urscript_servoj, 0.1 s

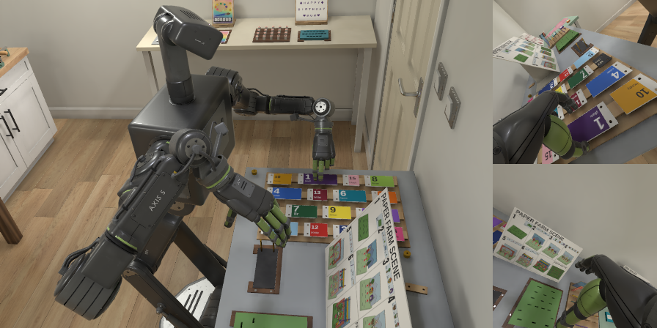R joints 120 86 -70 137 100 -99 51, 301 -307 420, 0 0 -100, 100 0 0, 96, tips 15 -12 123, 21 106 124, 4 106 125, -13 107 122, -28 104 102. L joints -9 48 7 107 85 -86 -71, 323 325 56, 0 -1 -100, -17 99 -1, 65, tips 15 -7 124, 23 -87 125, 6 -87 125, -10 -41 66, -22 -39 60. Torso joints 473. Base. Camera 506 -874 1069, -27 73 -63, 95 30 -7
servoj([2.0935, 1.5058, -1.2153, 2.3878, 1.7367, -1.7358, 0.8937]) # right
rq_move(0) # right
set_thumb([0.015, -0.012, 0.123]) # right
set_index([0.021, 0.106, 0.124]) # right
set_middle([0.004, 0.106, 0.125]) # right
set_ring([-0.013, 0.107, 0.122]) # right
set_little([-0.028, 0.104, 0.102]) # right
servoj([-0.1527, 0.8449, 0.1295, 1.8717, 1.4815, -1.4963, -1.2353]) # left
rq_move(84) # left
set_thumb([0.015, -0.007, 0.124]) # left
set_index([0.023, -0.087, 0.125]) # left
set_middle([0.006, -0.087, 0.125]) # left
set_ring([-0.010, -0.041, 0.066]) # left
set_little([-0.022, -0.039, 0.060]) # left
set_torso([0.473])
set_base([0.000, 0.000, 0.0000])

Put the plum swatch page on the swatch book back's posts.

servoj([-0.1663, 0.8310, 0.1193, 1.8602, 1.4653, -1.4784, -1.2558]) # left
rq_move(83) # left
set_thumb([0.015, -0.006, 0.125]) # left
set_little([-0.021, -0.039, 0.060]) # left
set_base([0.000, 0.000, 0.0001])
